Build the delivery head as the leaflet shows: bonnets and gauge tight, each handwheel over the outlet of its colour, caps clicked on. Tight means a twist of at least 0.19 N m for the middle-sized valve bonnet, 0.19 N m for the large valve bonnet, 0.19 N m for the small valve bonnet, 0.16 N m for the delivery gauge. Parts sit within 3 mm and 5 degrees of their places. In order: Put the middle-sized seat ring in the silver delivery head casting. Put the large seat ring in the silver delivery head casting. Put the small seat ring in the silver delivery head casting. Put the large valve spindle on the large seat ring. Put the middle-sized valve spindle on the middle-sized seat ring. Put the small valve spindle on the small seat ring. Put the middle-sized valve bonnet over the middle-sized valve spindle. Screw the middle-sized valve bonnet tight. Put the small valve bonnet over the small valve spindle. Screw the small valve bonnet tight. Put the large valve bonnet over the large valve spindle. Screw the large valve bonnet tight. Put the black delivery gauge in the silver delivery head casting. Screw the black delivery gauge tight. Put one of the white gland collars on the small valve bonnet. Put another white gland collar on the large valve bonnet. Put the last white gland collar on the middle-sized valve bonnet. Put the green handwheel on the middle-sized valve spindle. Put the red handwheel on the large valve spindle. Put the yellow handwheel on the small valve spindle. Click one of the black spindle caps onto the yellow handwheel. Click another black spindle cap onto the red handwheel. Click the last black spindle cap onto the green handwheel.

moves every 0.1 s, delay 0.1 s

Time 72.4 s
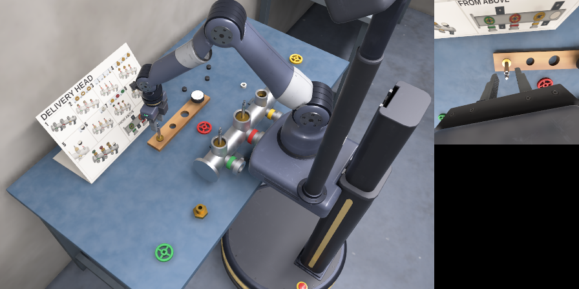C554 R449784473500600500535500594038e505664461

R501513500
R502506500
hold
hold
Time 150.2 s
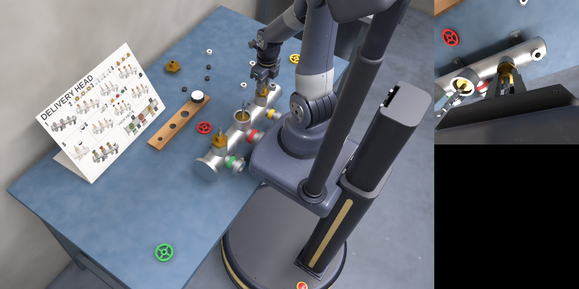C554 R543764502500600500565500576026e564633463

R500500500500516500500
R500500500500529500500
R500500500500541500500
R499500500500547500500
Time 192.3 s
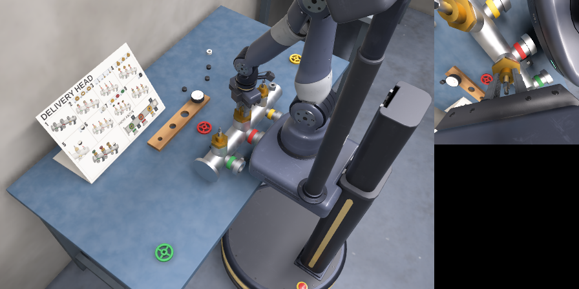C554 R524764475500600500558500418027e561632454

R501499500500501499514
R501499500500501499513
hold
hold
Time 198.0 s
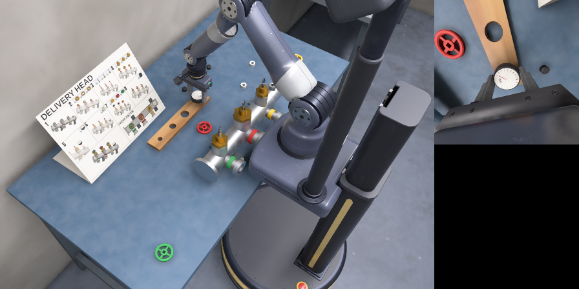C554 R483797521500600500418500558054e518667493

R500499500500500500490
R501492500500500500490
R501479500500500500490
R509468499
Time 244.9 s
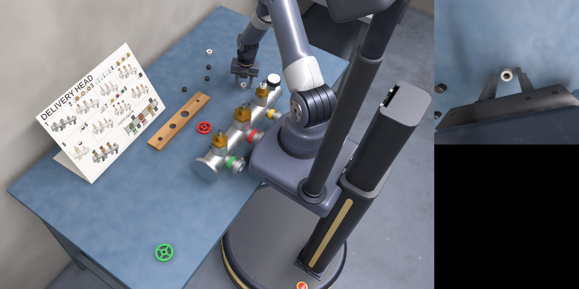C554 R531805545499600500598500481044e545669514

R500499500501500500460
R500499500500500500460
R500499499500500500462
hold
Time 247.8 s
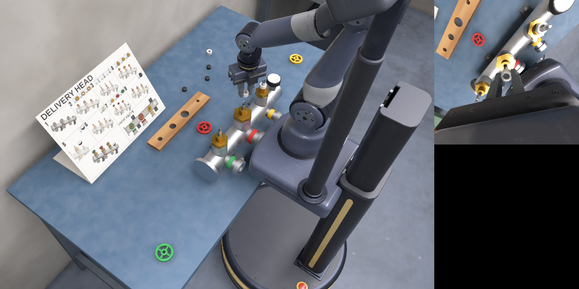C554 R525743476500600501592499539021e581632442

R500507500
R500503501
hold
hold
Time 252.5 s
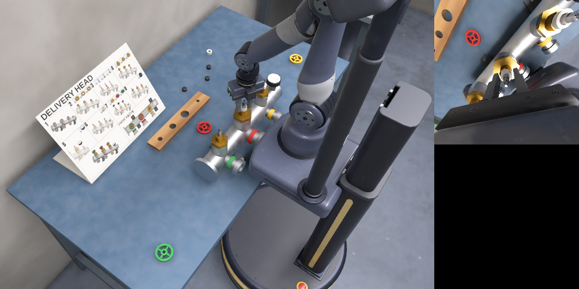C554 R525759475500600501592500540035e567632450

R500495500
R500483500
R499471504
R497467513
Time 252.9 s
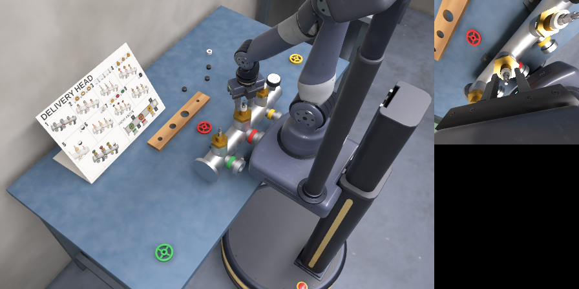C554 R525756475500600501592500540036e570631448

R494473524500500500508
R491490538
R488505547500499500500
R487513551
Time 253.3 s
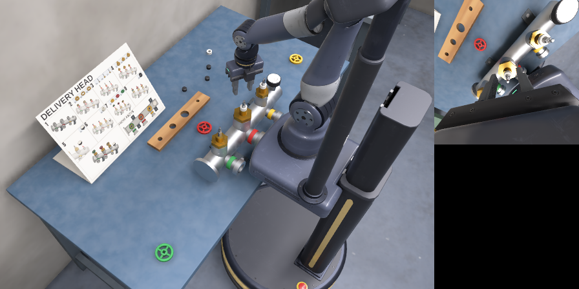C554 R522746485500600501592500540044e573631447

R488515549501499500500
R488517549
R488518550501499501500
R488519550501499501500
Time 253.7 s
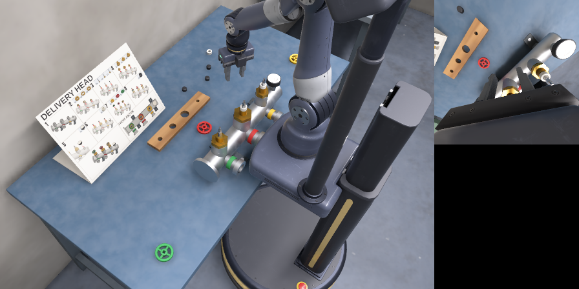C554 R517752506500600501591500541044e558634462

R488518548
R488518548502499500500
R488518548
R488518549501499501500
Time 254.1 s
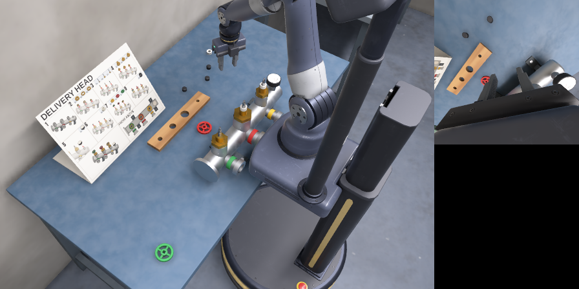C554 R511760528499600501591500542044e548641480

R488518549501498501500
R488518548
R488518549502499500500
R487518549
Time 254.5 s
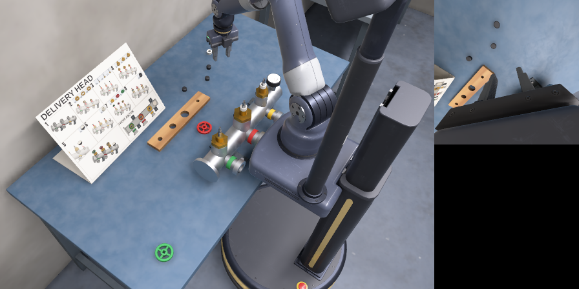C554 R506767549499600502590500544044e541652495

R488518547501499501500
R488518547501499501500
R488519548
R488520547
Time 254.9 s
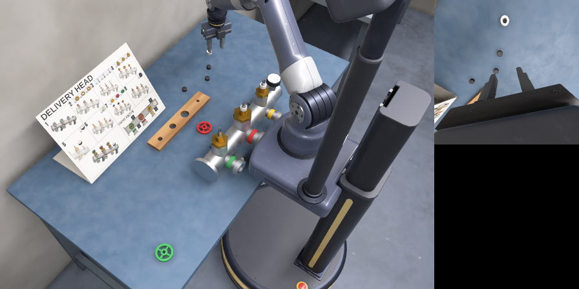C554 R500775570498600503589500545044e537668509

R489521544501499501500
R491522540
R493523533
R494522523
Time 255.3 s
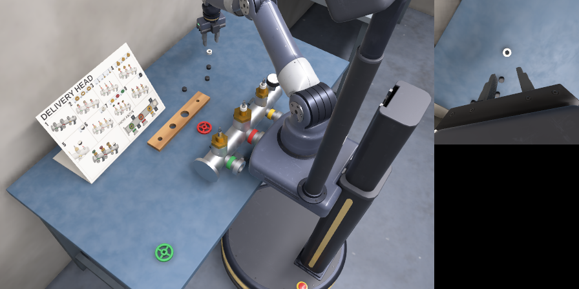C554 R495786591498600503589501546044e533694523

R496520513
R498516506
R500511501501499500500
hold
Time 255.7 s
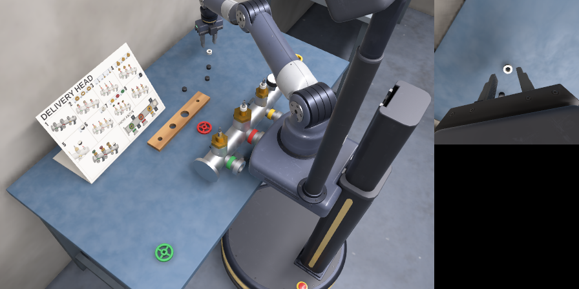C554 R494794597497600503589501546044e532703525

R500500499501500500500
hold
hold
hold
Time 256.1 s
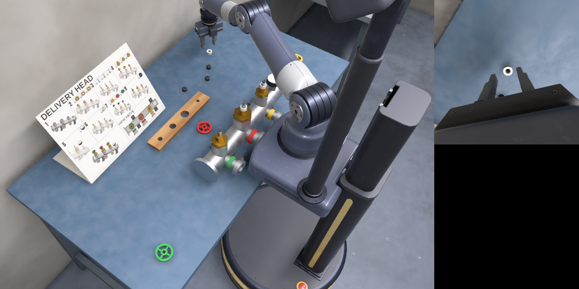C554 R493795597498600504588500547044e532704525

hold
hold
R501499498
hold
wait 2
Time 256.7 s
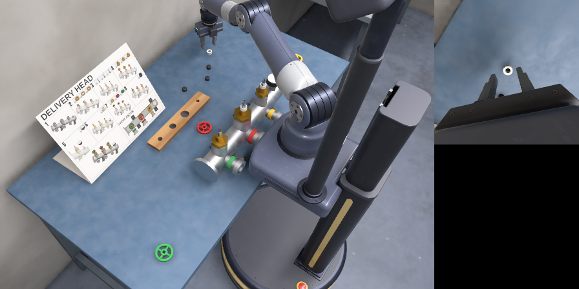C554 R494795596498600504588500547044e532703525

R502507498
R503515497
R503517497
R501515499
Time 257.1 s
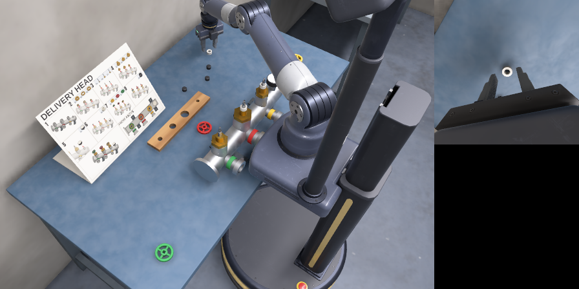C554 R494800596498600504588500547044e532705526

R501512499
R500508499
R500503499
hold
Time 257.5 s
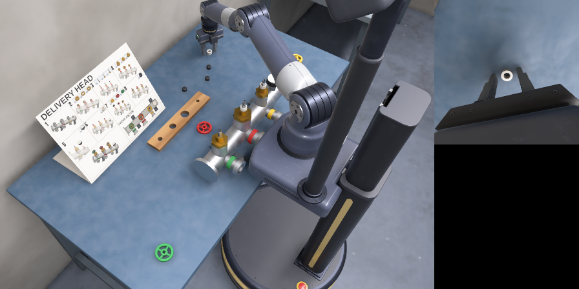C554 R494804596498600504588500547044e531708526

hold
R501499499500500500460
R501499500500500500460
R501499500500500500461
hold
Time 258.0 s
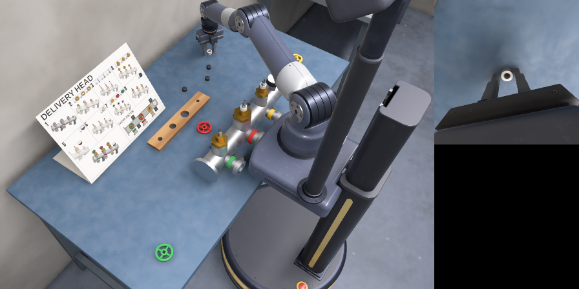C554 R494804596498600504588500547025e531708526

hold
hold
R500493497
R501481494500499500500
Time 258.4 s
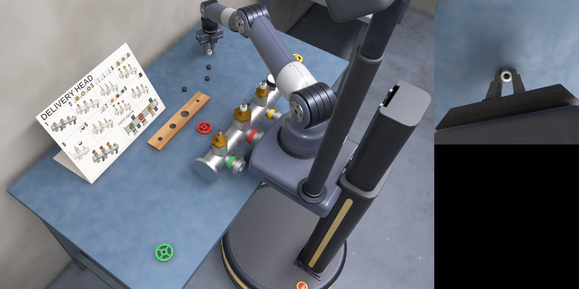C554 R494804596498600504588500547023e531708526

R501472485500497500500
R502469471500495500500
R503471460500493500500
R503473455500492500500
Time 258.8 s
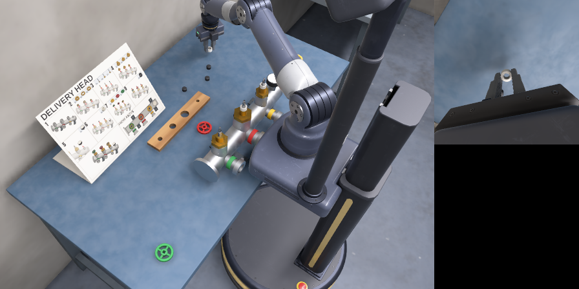C554 R495793587497600505586500552023e532687520

R503476453499492500500
R503478452499491500500
R504480451499490500500
R504480450500490500500
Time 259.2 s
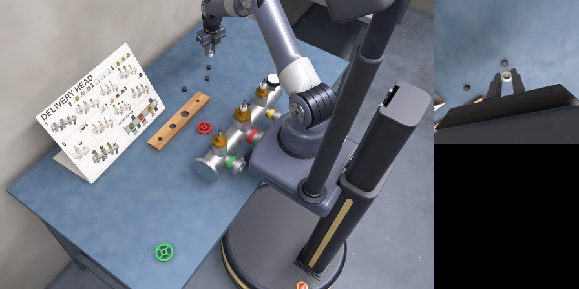C554 R496784570497600504579500561023e533672511

R504480451500490500500
R503480451499489500500
R504481452499489500500
R504481452499489500500
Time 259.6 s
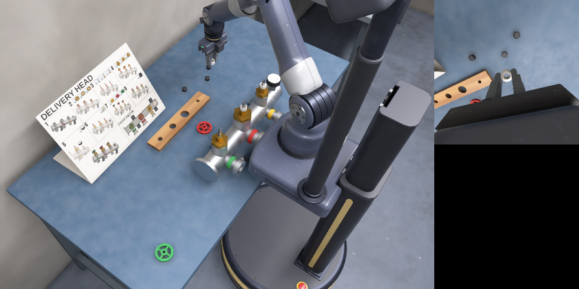C554 R497776548496600504569500573023e536657498

R503481451500489500500
R503481451500489500500
R504481452499488500500
R504481452499488499500
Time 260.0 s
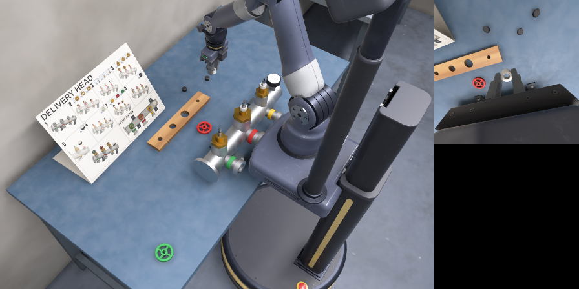C554 R499768527495600504556500583023e540646483

R504480451499489499500
R503480451499489500500
R503481452499489500500
R503481452500489500500
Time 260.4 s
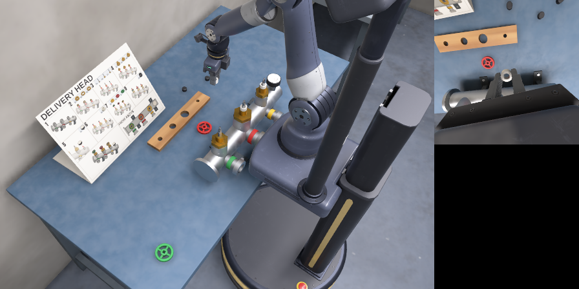C554 R500759506495600502540500591023e547638468

R504481453500489500500
R504481452499490500500
R503482453499491500500
R503482453499491500500
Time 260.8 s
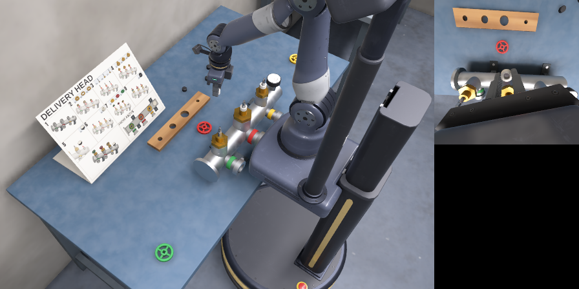C554 R502751484495600502525499597023e558633455

R502482452499491500500
R502483452499492500500
R503486454499493500500
R502490458499494500500
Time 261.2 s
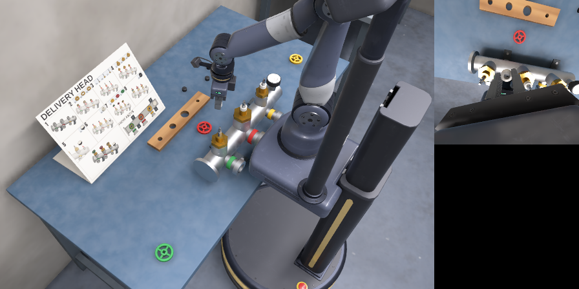C554 R503744463495600502512499599023e570631447

R501497464499495500500
R501505473499496500500
R501510484
R500511493
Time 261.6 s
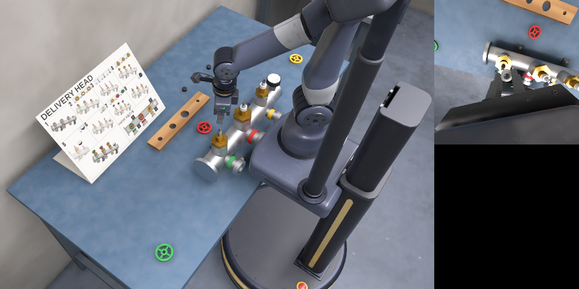C554 R504742447495600501504499600023e574631446

R499509499
hold
R500501501
hold
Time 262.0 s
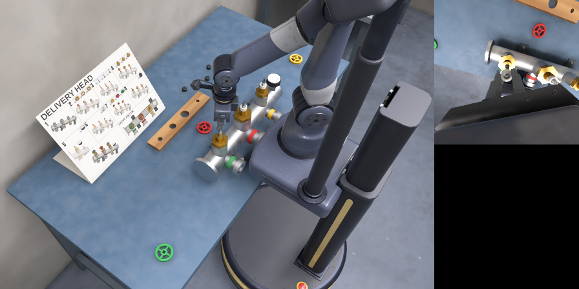C554 R504746446495600500503500600023e570631446

R501500500
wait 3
R500500501
R500500502
hold
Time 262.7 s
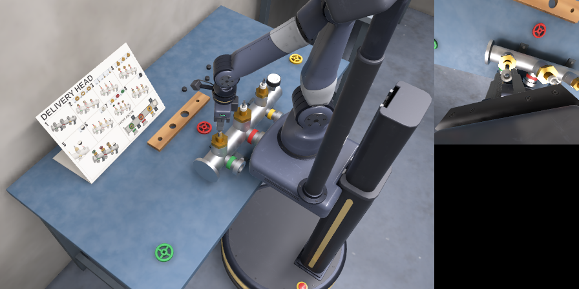C554 R504746445495600500503500600023e570631446

hold
hold
R500501501
R500503502
R501505502
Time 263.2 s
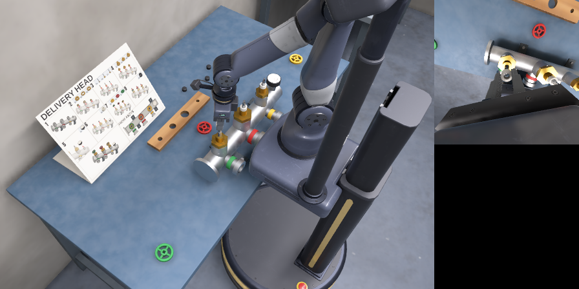C554 R504747446495600500503500600023e570631446

R501505501
R501505500
R500505500
R500505500
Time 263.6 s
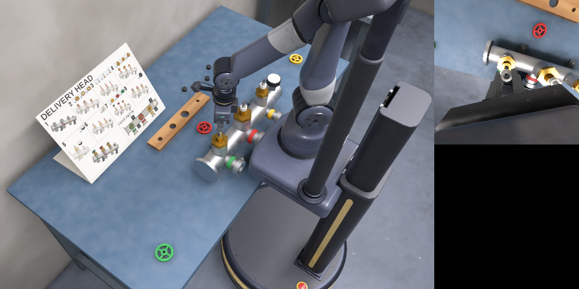C554 R504749446495600500504500600023e568631446

R501505501
R501505501
R500505501
R500505500
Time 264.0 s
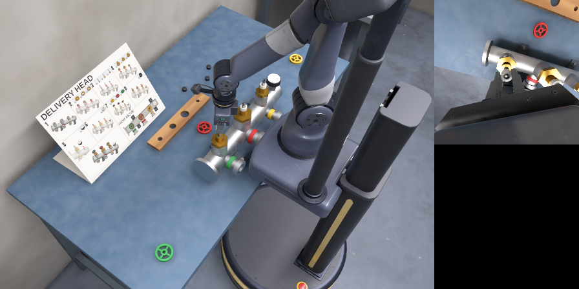C554 R504751446495600500504500600023e566631446

R501506500
R501505501
R501505501
R501505501
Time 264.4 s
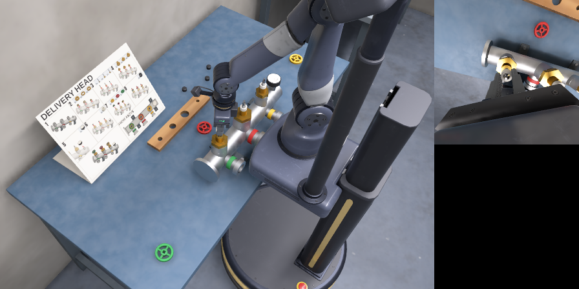C554 R504754446495600500504500600023e563632446

R501505500
R500506501
R500505501
R501505501
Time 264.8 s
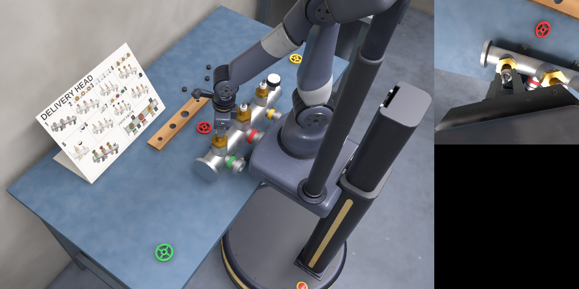C554 R504756446495600500504500600023e560632446

R501505500
R500505500
R501505501
R501505501
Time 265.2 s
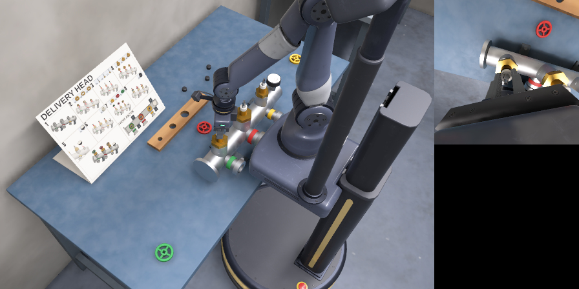C554 R504759446495600500504500600023e558632446

R501505501
R501504500
R500500501
hold
hold
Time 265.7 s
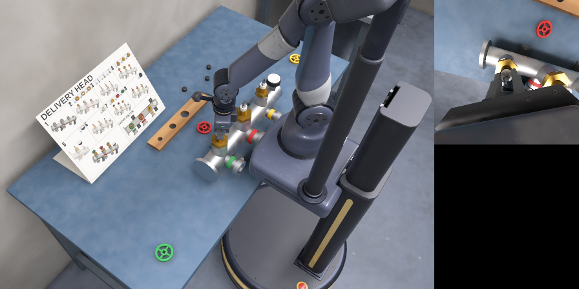C554 R504759446495600500504500600023e557633446

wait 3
R501500500500500500515
R501500500500500500513
hold
hold
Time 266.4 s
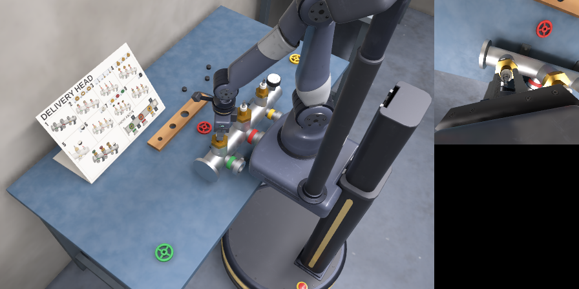C554 R504759446495600500504500600036e557633446

R500499501
R500489501
R500476500
R499464497
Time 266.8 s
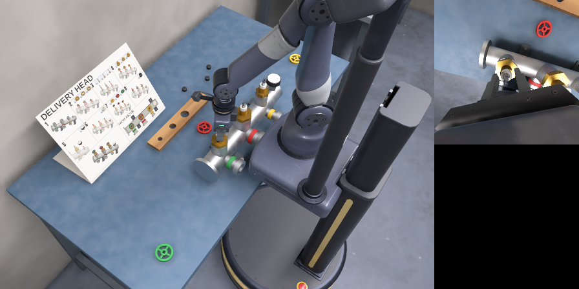C554 R504758446495600500504500600036e559632446

R496457493500499500540
R489469480500498499540
R482487465500497499540
R477505458500497499532
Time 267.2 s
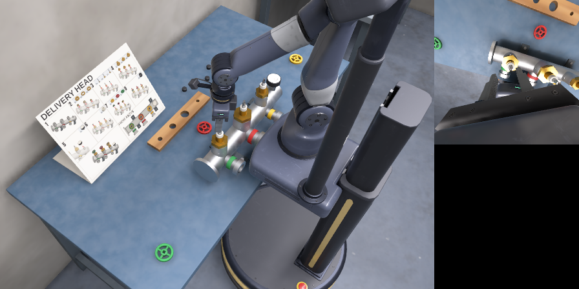C554 R502742442495600500502500600046e571631446

R477516456499497499500
R478522457499497499500
R478524459499497500500
R478526459499497500500
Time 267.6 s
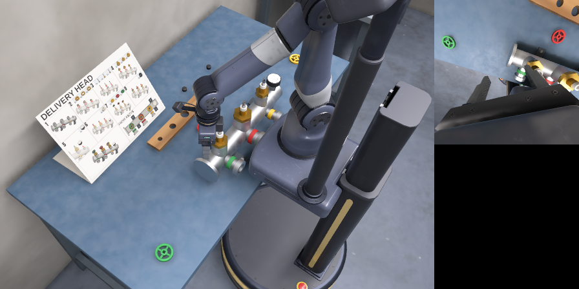C554 R493747423497600500498499600078e556633441

R479527459499496500500
R480526459499496499500
R479526459499496499500
R479526459500496500500
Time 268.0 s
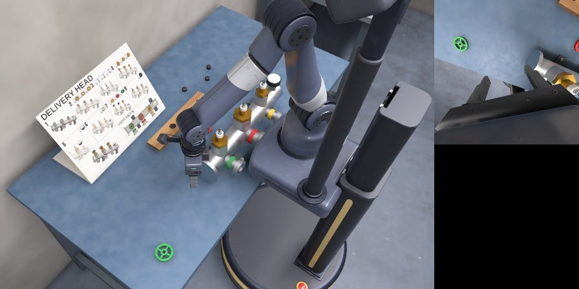C554 R483758405498600500492500600078e539640430

R479527459500496500500
R480526460499497500500
R479526460499497500500
R479527460499497500500
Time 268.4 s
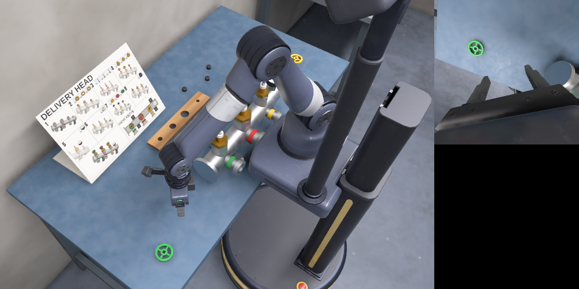C554 R474769387499600500487500599078e526650418

R480529462499497500500
R482529465500497500500
R485528470500498500500
R489527478499498500500
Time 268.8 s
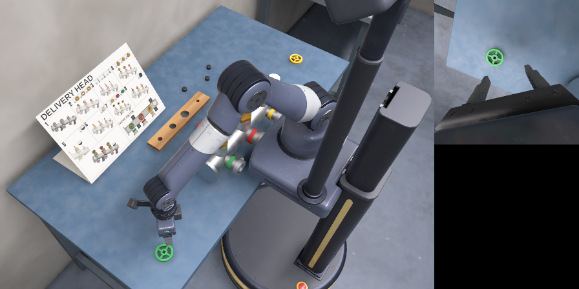C554 R465781370500600500483499598078e516665406

R493524486
R496519493
R499515498
R500508500
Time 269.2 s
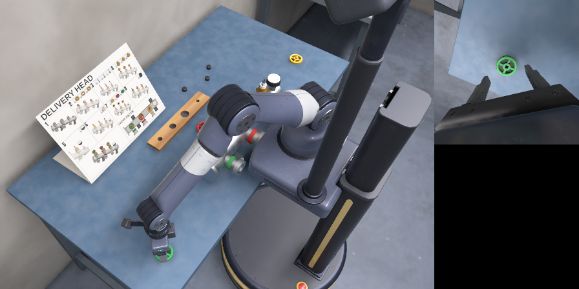C554 R462792363500600500481500598078e511675400

R501503501
hold
hold
hold
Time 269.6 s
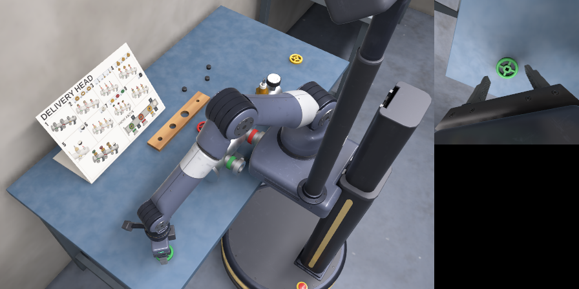C554 R462795363500600500481500598078e510677399

R501508501
R502516501
R502519501
R501516501
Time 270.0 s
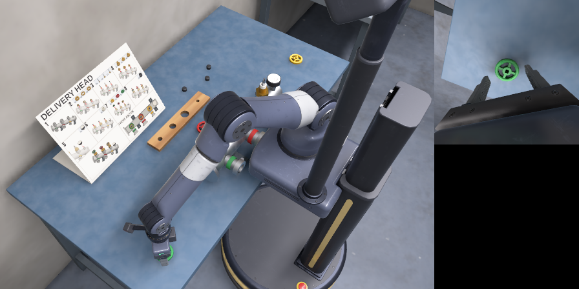C554 R462799363500600500481500598078e509679398

R501512501500500500500
R501509501
hold
hold
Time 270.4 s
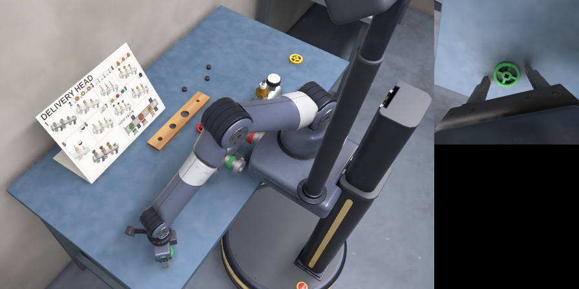C554 R462804363500600500481500598078e508683397

R501499500500500500460
R501500501500500500460
R500500501500500500460
R500499501500500500460
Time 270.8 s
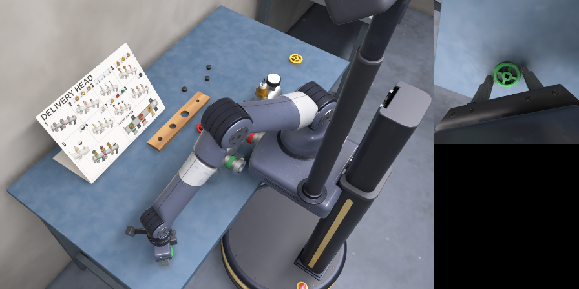C554 R462804363500600500481500598060e508683397

R501499500500500500460
R501499500500500500490
R501497501500500500490
R502486504500500500490
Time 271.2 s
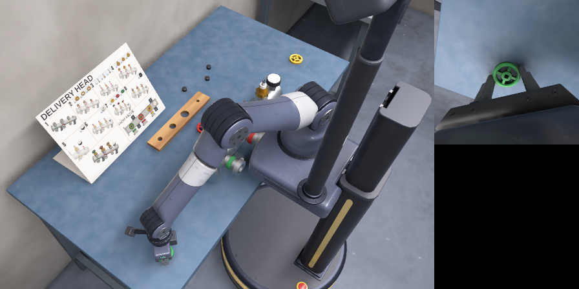C554 R462804363500600500481500598056e507683397

R504474508
R509466518500501500500
R515463528
R519464535500502500500
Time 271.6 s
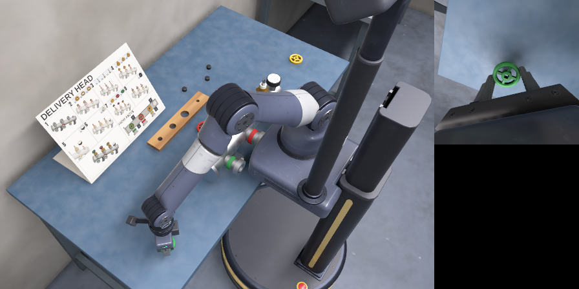C554 R465793368500600500482500598056e511674401

R521467538
R521469541500502500500
R521470541
R522470542501502499500
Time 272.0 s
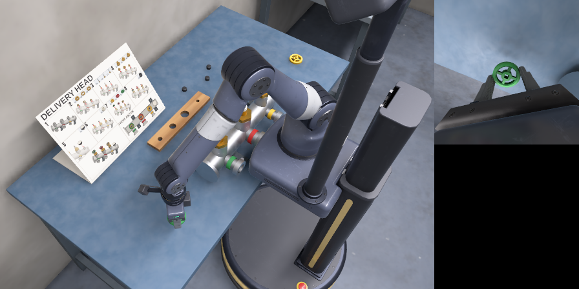C554 R473779385499600499484501599056e519658412

R522470541501502499500
R522471541500502500500
R522472541500502500500
R522471542501502499500
